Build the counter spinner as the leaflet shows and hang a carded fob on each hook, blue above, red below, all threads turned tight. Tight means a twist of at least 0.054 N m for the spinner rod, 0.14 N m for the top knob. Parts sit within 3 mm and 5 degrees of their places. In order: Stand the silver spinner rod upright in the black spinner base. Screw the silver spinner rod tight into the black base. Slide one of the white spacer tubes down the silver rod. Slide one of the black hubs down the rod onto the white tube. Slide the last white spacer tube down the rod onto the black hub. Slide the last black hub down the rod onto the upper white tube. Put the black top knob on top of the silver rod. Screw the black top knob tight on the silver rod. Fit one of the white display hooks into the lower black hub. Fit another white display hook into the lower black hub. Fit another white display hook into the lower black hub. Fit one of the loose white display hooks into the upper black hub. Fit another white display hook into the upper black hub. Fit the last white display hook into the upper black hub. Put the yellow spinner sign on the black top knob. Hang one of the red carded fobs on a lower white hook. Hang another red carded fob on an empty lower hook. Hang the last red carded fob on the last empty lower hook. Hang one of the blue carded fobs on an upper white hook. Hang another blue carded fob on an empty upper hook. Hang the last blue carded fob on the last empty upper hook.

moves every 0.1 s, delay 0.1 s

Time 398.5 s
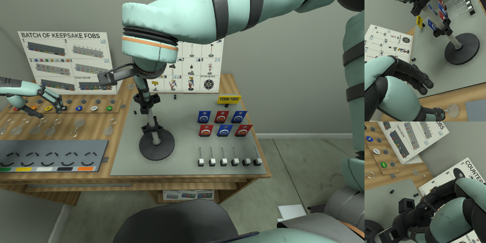C552 R475564325496600499479500598021t513522604i520556605m505556605e551498308 L407574317500600500414500450031t513482605i520439606m506439606e368562245 E490548

R500499499501553499500
R500499499501552499500
R501499499501552500500
R501499499501552500500
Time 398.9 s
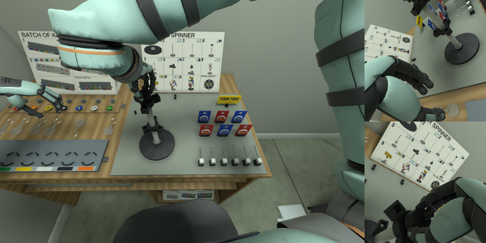C552 R475564325498600502555500584022t512522604i520556605m505556605e532496302 L408574317500600500414500450031t513482605i520439606m506439606e369562246 E490548

R501500499501552500500
R501500500501553500500
R501499500500552500500e474520499
R501499500500552500500
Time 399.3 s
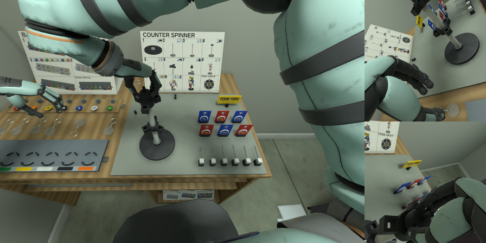C552 R475564325500600504598499520021t512522604i520556605m505556605e520502300 L408574317500600500414500450031t513482605i520439606m506439606e369562246 E490548

R502500500500552500500
R502500499500552500500
R501500499500552500500
R502500500500552500500
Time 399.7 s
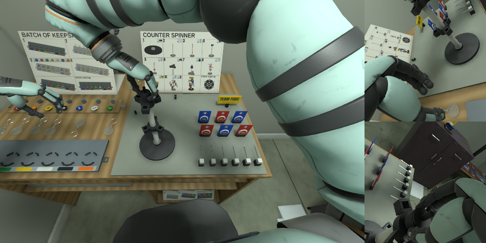C552 R475564325503600503583499445021t512522604i520556605m505556605e517511304 L408574317500600500414500450031t513482605i520439606m506439606e369562246 E490548

R503500500500552500500e527528529
R503500500500552500500
R503500500500553501500
R502500499500553501500
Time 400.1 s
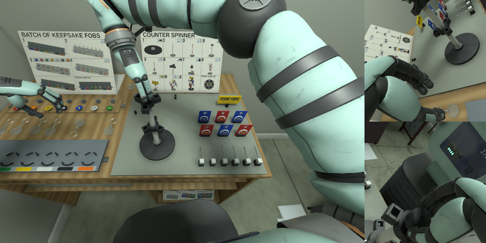C552 R475564325505600501521500402021t512522604i520556605m505556605e533522316 L408574317500600500414500450031t513482605i520439606m506439606e369562245 E490548

R502500499499553501500
R503500500499553501500
R503499499499551501500
R502499499499544501500
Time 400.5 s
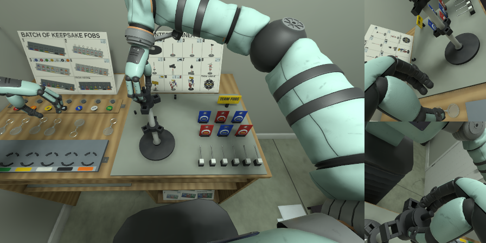C552 R475564325504600498445501417021t512522604i520556605m505556605e553534322 L408574317500600500414500450031t513482605i520439606m506439606e369562245 E490548

R502499499499534502500
R502499499499519502500
R502499499499507501500t505515496i498491497
hold
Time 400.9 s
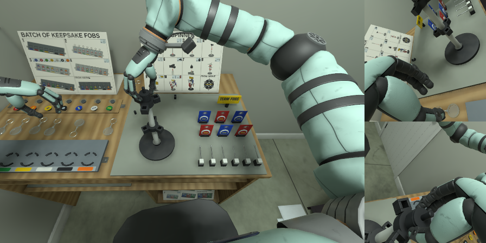C552 R475564325501600496416499446021t512522604i520556605m505556605e560537322 L408574317500600500414500450031t513482605i520439606m506439606e368562245 E490548

R501499498500500500500
Rt503511497i499493498m500495499
Rt500504500i500498500m500499500
Rt499500500i500501500m500501500
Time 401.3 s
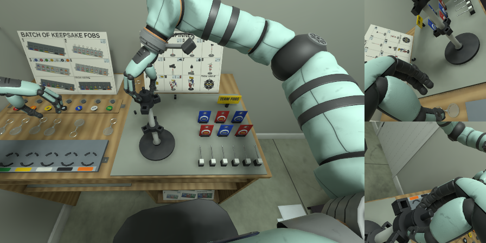C552 R475564325501600496416499446024t513521605i520557605m505556605e561537322 L408574317500600500414500450031t513482605i520439606m506439606e369562245 E490548

Rt499499500i500501500m500502500
R502499499t500499500i500502500m500502500
Rt500498500i500503500m500503500
Rt500495500i500505500m500506500
Rm500506500
Rm500504500
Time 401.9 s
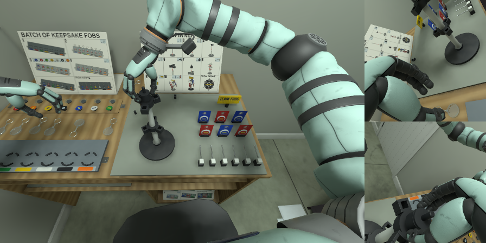C552 R475564325501600496416499446033t512516605i520562605m505563605e561537322 L408574317500600500414500450031t513482605i520439606m506439606e368562245 E490548

Rm500501500
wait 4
R501499499500498500500
R501499499500487500500
R501499499500474500500
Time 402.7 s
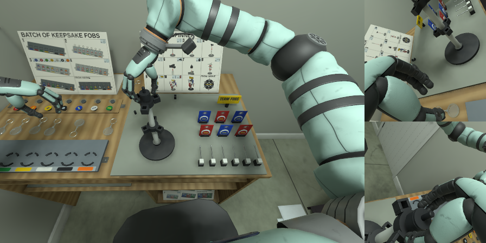C552 R475564325502600496418499443036t512515605i520563605m505564605e559536322 L408574317500600500414500450031t513482605i520439606m506439606e368562245 E490548

R501499499501461500500
R501499499501453500500
R501498498500449500500
R501498497500448500500
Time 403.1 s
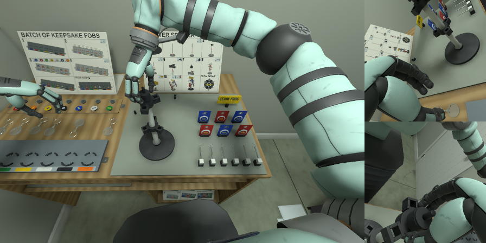C552 R475564325503600498467499406036t512515605i520563605m505564605e542528320 L407574317500600500414500450031t513482605i520439606m506439606e368562245 E490548

R501498498501449499500
R501498498501449499500
R501498498501448500500
R502498498501448500500
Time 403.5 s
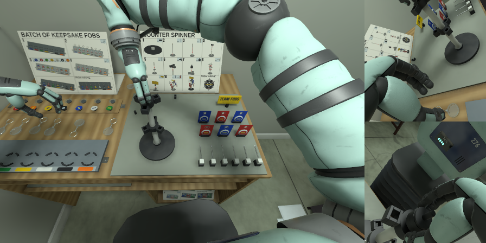C552 R475564325503600500543498410036t512515605i520563605m505564605e522516309 L408574317500600500414500450031t513482605i520439606m506439606e369562245 E490548

R503498498501448499500
R503498498501448499500
R503499499501448499500
R503499499501448500500
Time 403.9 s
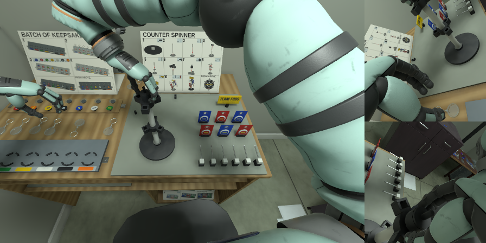C552 R475564325502600502594499467036t512515605i520563605m505564605e517506300 L408574317500600500414500450031t513482605i520439606m506439606e369562245 E490548

R503498499501449500500
R502498499501449500500e520486503
R502498499500449500500
R502499499500449500500
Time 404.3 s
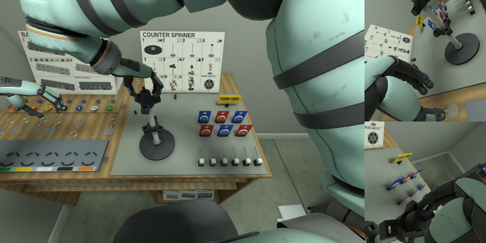C552 R475564325500600504590498544036t512515605i520563605m505564605e526499301 L408574317500600500414500450031t513482605i520439606m506439606e369562245 E490548

R501499499500449501500
R501498499500450501500
R502498499500450500500
R502498500499449500500e544509516
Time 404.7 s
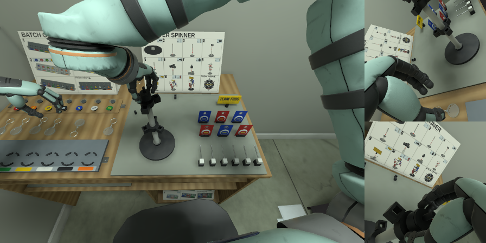C552 R475564325497600503532498595036t512515605i520563605m505564605e542496305 L408574317500600500414500450031t513482605i520439606m506439606e369562245 E490548

R502499500499449500500
R502499500499449501500
R502499500499450501500
R502499500499451501500
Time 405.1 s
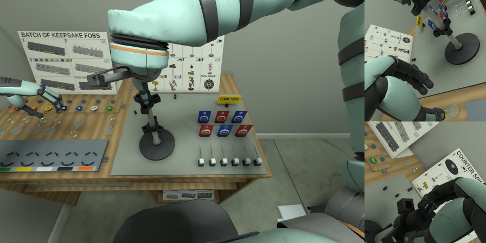C552 R475564324497600499455499589036t512515605i520563605m505564605e562503311 L408574317500600500414500450031t513482605i520439606m506439606e368562245 E490548

R502499501499458501500
R501498501499468501500
R501498501499482501500
hold
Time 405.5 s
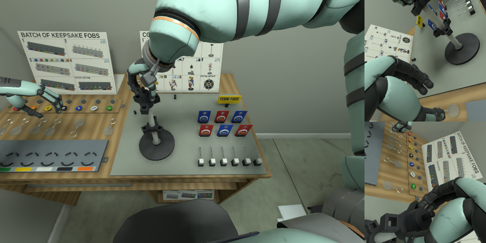C552 R475564324498600498414499550036t512515605i520563605m505564605e570511314 L407574317500600500414500450031t513482605i520439606m506439606e368562245 E490548

hold
hold
hold
hold
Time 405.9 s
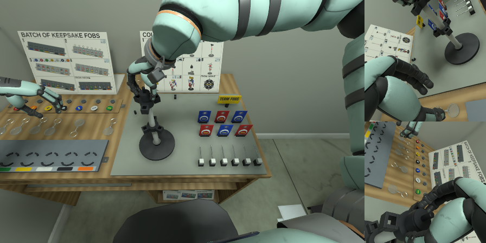C552 R475564325497600497413499549036t512515605i520563605m505564605e571511314 L407574317500600500414500450031t513482605i520439606m506439606e368562245 E490548

R502500499
R502500499
hold
hold
R501499499502500498500t500506500i500495500m500495500
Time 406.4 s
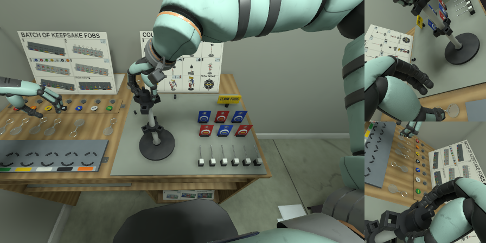C552 R475564325497600497413499549036t512515605i520563605m505564605e571511314 L407574317500600500414500450031t513482605i520439606m506439606e368562245 E490548

R500499498503500496500
Rt500506500i500495500m500495500
Rt500505500i500495500m500495500
R501498499501500500500t500500499i500495500m500495500
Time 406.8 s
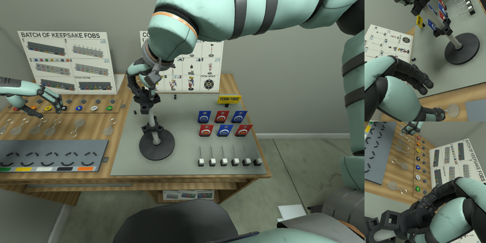C552 R475564325501600500413501549025t512520605i520558606m505558605e569510313 L407574317500600500414500450031t513482605i520439606m506439606e369562245 E490548

Ri500499500m500497500
Rt501507498i500498499m500498499
Rt501514497i500496498m500496498
Rt502518496i499493498m500494497
R502498499500502500500t501516496
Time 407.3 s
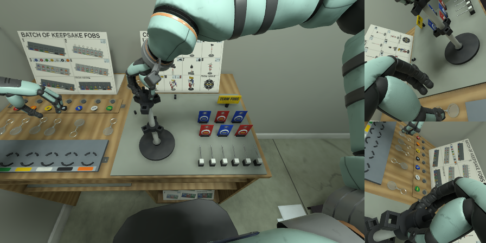C552 R475564325501600500413501549022t513521604i520556605m506557605e569509313 L408574317500600500414500450031t513482605i520439606m506439606e368562245 E490548

R501498499500513500500
R501499499500526500500i499493498m499493497
R501499499500539500500
R501498499500548500500
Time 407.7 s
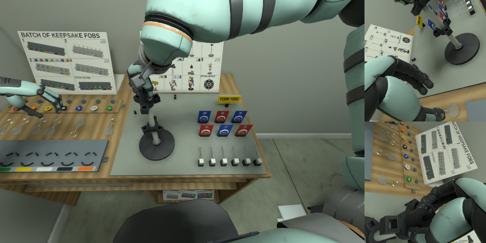C552 R475564325501600499436501577022t512522604i520556605m505557605e563504311 L407574317500600500414500450031t513482605i520439606m506439606e368562245 E490548

R501498499501551500500
R501499499501551500500
R501499499501552500500
R502499499500552499500
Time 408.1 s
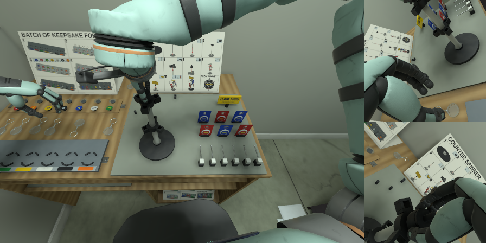C552 R475564325500600499509501600022t512522604i520556605m505557605e544497306 L408574317500600500414500450031t513482605i520439606m506439606e369562245 E490548

R502499499500552499500
R502499499500551499500
R502498499501551500500
R502499499501551500500e468515495
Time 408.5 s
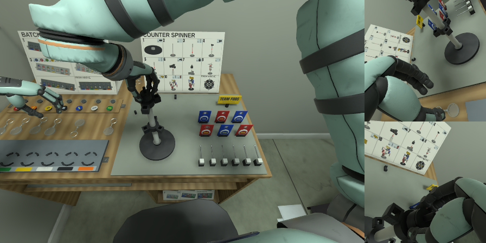C552 R475564325500600499578501563022t512522604i520556605m505557605e527497301 L408574317500600500414500450031t513482605i520439606m506439606e369562245 E490548

R502499498500551500500
R502499498500551500500
R502499498500551500500
R502499498500551500500
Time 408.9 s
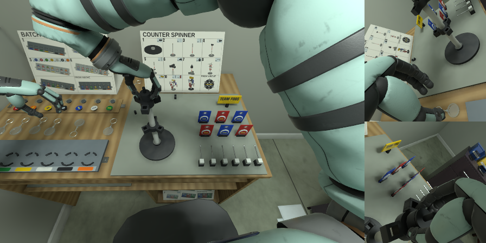C552 R475564325499600500599501489022t512522604i520556605m505557605e518505300 L408574317500600500414500450031t513482605i520439606m506439606e369562245 E490548

R502499498500550500500
R502499498500550500500
R501499498500551500500
R502499498500551500500e530527528
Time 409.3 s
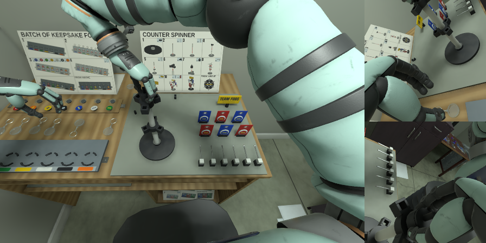C552 R475564325500600500563501422022t512522604i520556605m505557605e521513307 L408574317500600500414500450031t513482605i520439606m506439606e369562245 E490548

R502499498500551500500
R502499498500552500500
R502499498500552500500
R501499498500552501500
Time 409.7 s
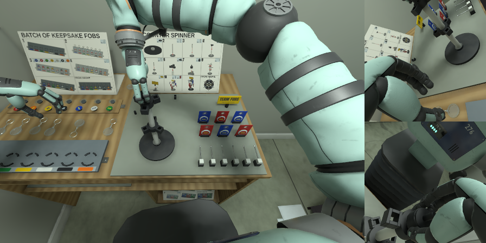C552 R475565325500600501490501400022t512522604i520556605m505557605e540525318 L408574317500600500414500450031t513482605i520439606m506439606e368562245 E490548

R501499499500552501500
R501499499499551501500
R501499499499544501500
R501498499499533501500
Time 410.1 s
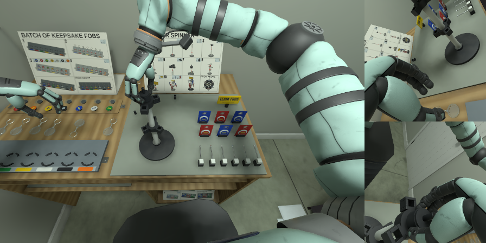C552 R475565325500600501426501433022t512522604i520556605m505557605e558533322 L407574317500600500414500450031t513482605i520439606m506439606e368562245 E490548

R500498499499518501500
R500499499500506500500
hold
R501498499500500500500
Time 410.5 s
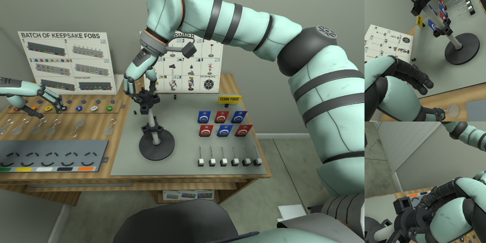C552 R475565325500600501416500446022t512522604i520556605m505557605e562533322 L407574317500600500414500450031t513482605i520439606m506439606e368562245 E490548

Rt502511498i499495499m500495499
Rt501504500i500498500m500498500
Rt500499500i500501500m500501500
Rt500499500i500501500
R501499499t500499499i500502499m500502499
Rt500498500i500503500m500503500
Rt500496500i500505500m500505500
Rt500495500
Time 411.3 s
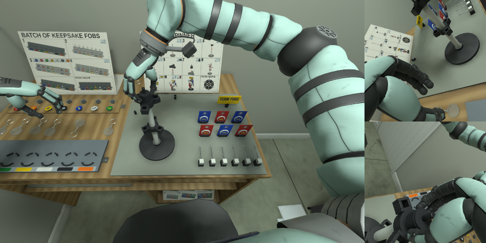C552 R475565325500600501416500446028t512518604i520559605m505560605e562533322 L407574317500600500414500450031t513482605i520439606m506439606e368562245 E490548

Rt500497500i500503500
Ri500502500
hold
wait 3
R501499499500498500500
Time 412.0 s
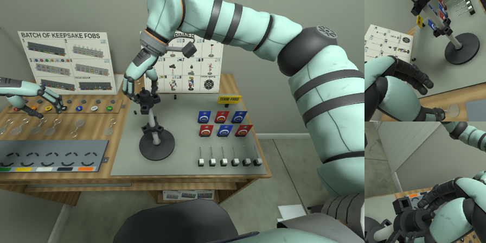C552 R475565325500600501416500446036t512515604i520563605m505563605e562533322 L408574317500600500414500450031t513482605i520439606m506439606e368562245 E490548

R501499499500487500500
R502499499500474500500
R501499499500461500500
R500498499500453500500
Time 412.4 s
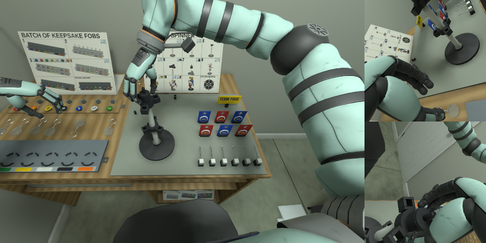C552 R475565325500600500441500419036t512515604i520563605m505563605e554531322 L407574317500600500414500450031t513482605i520439606m506439606e368562245 E490548

R500498498501449500500
R501498498501448500500
R502498498501448499500
R502498498501448499500
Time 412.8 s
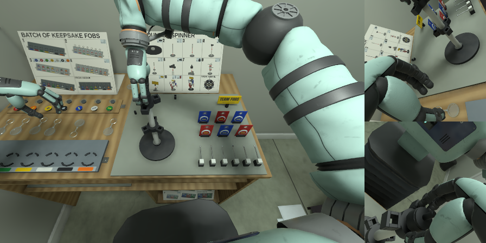C552 R475565325499600500515500401036t512515604i520563605m505563605e534522316 L408574317500600500414500450031t513482605i520439606m506439606e369562245 E490548

R501498498501449499500
R501498498501449499500
R502498499501448499500
R503498499501448500500
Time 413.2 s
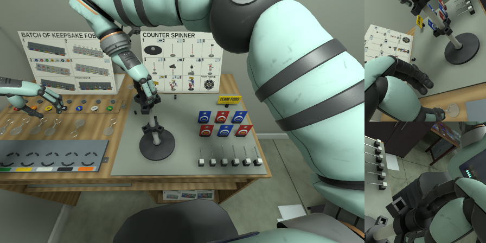C552 R475565325499600499581500441036t512515604i520563605m505563605e519511305 L408574317500600500414500450031t513482605i520439606m506439606e369562245 E490548

R503499499501448500500
R503499499501448499500
R502498499501449500500
R502498499501449500500e517485500
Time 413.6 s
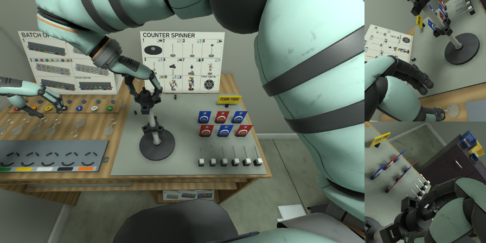C552 R475565325500600499599500516036t512515604i520563605m505563605e520502300 L408574317500600500414500450031t513482605i520439606m506439606e369562245 E490548

R502498499501449500500
R501498499500449500500
R501498499500449500500
R502498499500449501500
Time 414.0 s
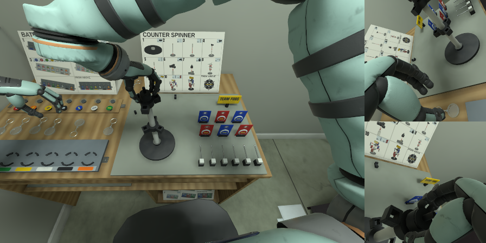C552 R475565325501600500558500582036t512515604i520563605m505563605e532496302 L408574317500600500414500450031t513482605i520439606m506439606e369562245 E490548

R502499499499449501500e540502515
R501499499499450500500
R501498500500450500500
R502498500500449501500
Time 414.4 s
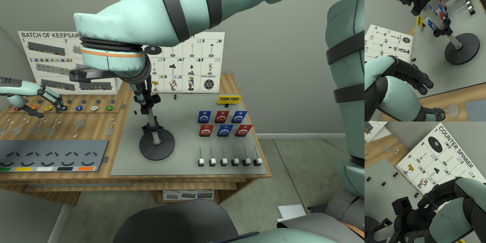C552 R475565325502600500483500599036t512515604i520563605m505563605e550498308 L408574317500600500414500450031t513482605i520439606m506439606e369562245 E490548

R502499500499449501500
R502499500499451500500
R502499500499458500500
R501499501499468501500
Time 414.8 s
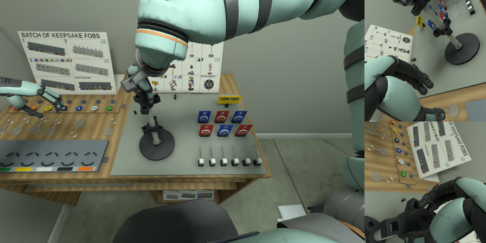C552 R475564324502600501421501562036t512515604i520563605m505563605e566506312 L407574317500600500414500450031t513482605i520439606m506439606e368562245 E490548

R501499501499483501500
R501499500499495501500
hold
hold
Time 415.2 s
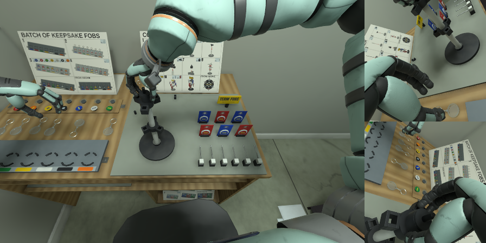C552 R475565325501600501413500549036t512515604i520563605m505563605e569509313 L407574317500600500414500450031t513482605i520439606m506439606e368562245 E490548

Rt500503500i500498500m500498500
Rt500505500i500495500m500496500
Rt500505500m500496500
Rt500505500i500496500m501496500
Rt500504500i500496500m501496500
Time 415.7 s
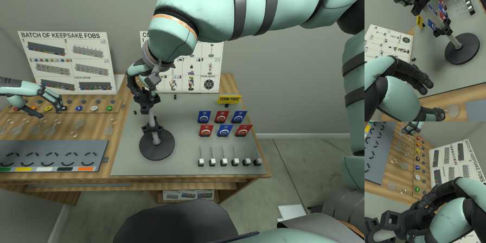C552 R475565325501600500413500549027t512519604i520559605m505559605e569509313 L407574317500600500414500450031t513482605i520439606m506439606e368562245 E490548

Rt500499500i500496500m500496500
Rt501500500i499500500m499500500
Rt501507498i499499499m500498499
Rt501513497i499496499m500496498
Rt501516496i499494499m500494498
R502498499500502500500i499493499m500493498
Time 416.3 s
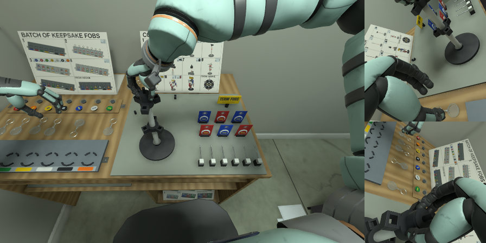C552 R475565325501600500413500549023t513521604i520557605m505557605e569509313 L408574317500600500414500450031t513482605i520439606m506439606e368562245 E490548

R501498499500513500500
R501499499500526500500
R501498499500539500500t501511497i500494498m500494498
R501498499500548500500t502513497
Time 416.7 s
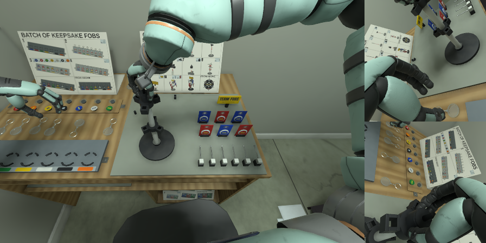C552 R475565325501600500430501571022t512522604i520557605m506557605e563504311 L407574317500600500414500450031t513482605i520439606m506439606e368562245 E490548

R501499499500551500500t502514496i499493498m499493497
R501498499501552499500m499493498
R501498499501552499500
R501499499501552499500
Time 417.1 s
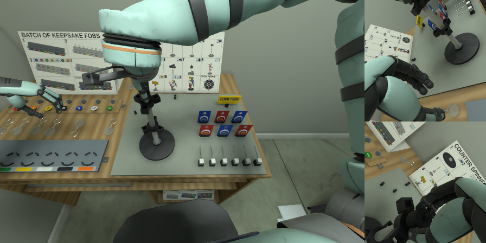C552 R475565325500600499499501600022t511522604i520557605m505557605e544496306 L408574317500600500414500450031t513482605i520439606m506439606e369562245 E490548

R502499499500551499500
R502498499500551500500
R501499499500552500500e464512493
R501499499500552500500
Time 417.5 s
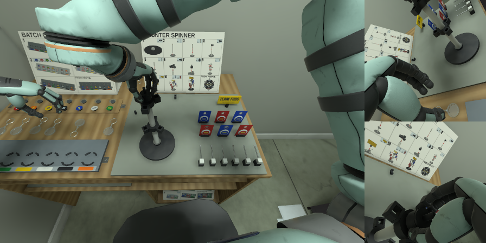C552 R475565325500600499571501571022t511522604i520557605m505556605e527498301 L408574317500600500414500450031t513482605i520439606m506439606e369562245 E490548

R502499498500551500500t504514497
R502499498500551499500
R501499498500551499500
R501499499501550500500
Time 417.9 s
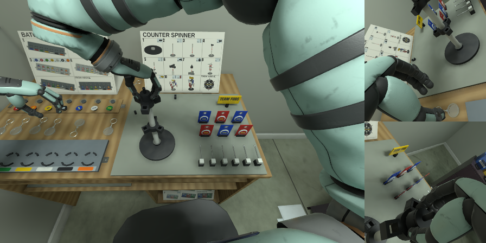C552 R475565325500600499600500499022t512522604i520557605m505556605e518505300 L408574317500600500414500450031t513482605i520439606m506439606e369562245 E490548

R502499499501550501500
R502499499500551501500
R502499499499551500500e519525523
R502499499500551500500t502512497m500495498
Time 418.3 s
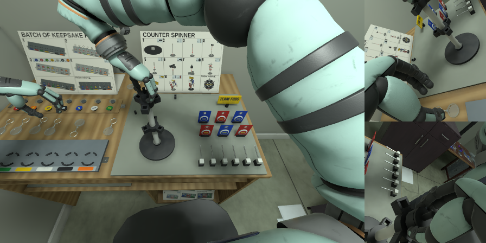C552 R475565325499600500570501429022t513522604i520557605m505556605e521514308 L408574317500600500414500450031t513482605i520439606m506439606e369562245 E490548

R502499499500551500500t502513496m500494498
R502499498500551500500
R502499498500552501500
R502499499500552501500
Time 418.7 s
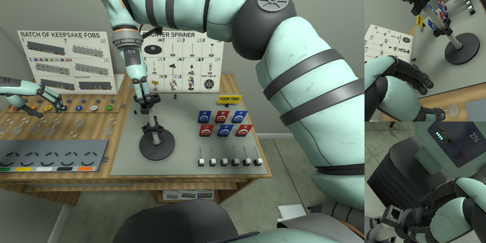C552 R475565325501600501500501400022t513522604i520557605m505556605e540525318 L408574317500600500414500450031t513482605i520439606m506439606e369562245 E490548

R502499499500552501500
R501499498500550501500e544520507
R501499498500543502500
R501498498500533502500
